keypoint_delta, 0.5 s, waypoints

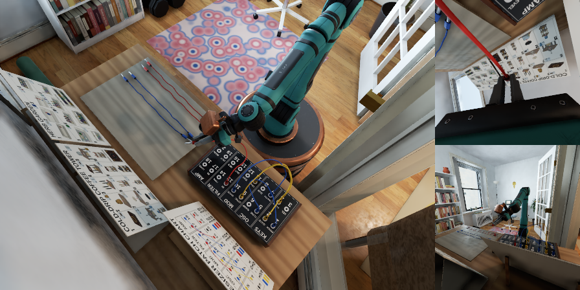R -20 902 462, -85 48 -22, 23 -4 -97, 12. Base. Camera 1113, 5 89 44, 100 -6 0

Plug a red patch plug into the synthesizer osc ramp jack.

R566400370591593526583596549 B500500500
